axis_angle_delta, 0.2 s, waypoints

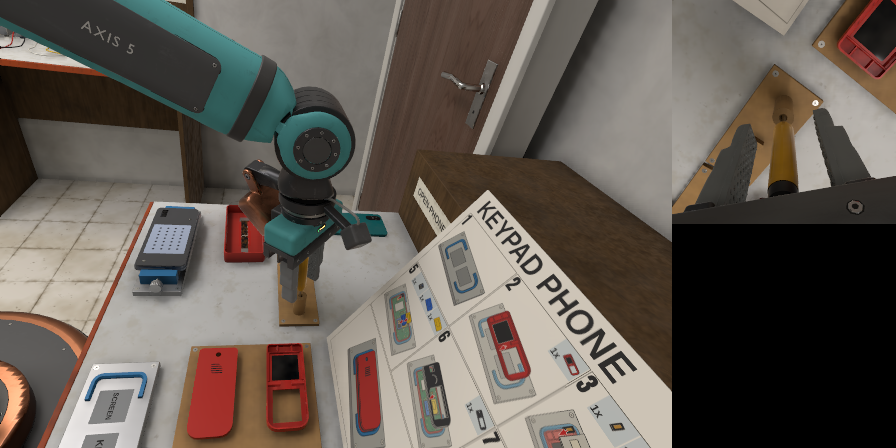R 634 87 68, 5 -1 -100, -52 -85 -2, 45. Camera 628 -303 450, 8 82 -57, 99 1 15

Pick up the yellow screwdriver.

position: 0.0 -0.1 0.0; gripper: 0.5
